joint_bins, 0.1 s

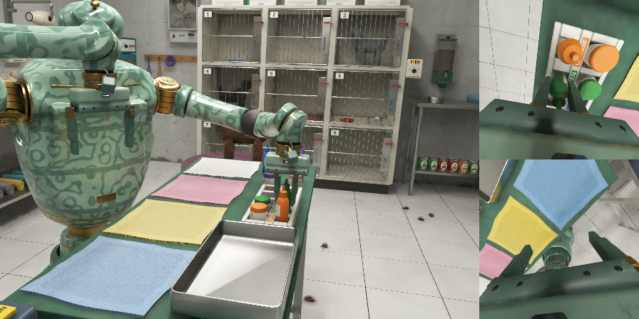R joints 133 35 -100 108 -99 110 -145, 453 -131 237, 0 0 -100, 0 -100 0, 110. L joints 81 41 -59 80 116 -127 22, 593 303 63, 1 -1 -100, -81 -58 0, 31. Torso joints 238. Base. Camera 1302 -501 430, -72 65 -24, 66 75 3

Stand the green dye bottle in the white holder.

128 128 128 128 128 128 128 255 128 128 128 128 128 128 128 102 128 128 128 128
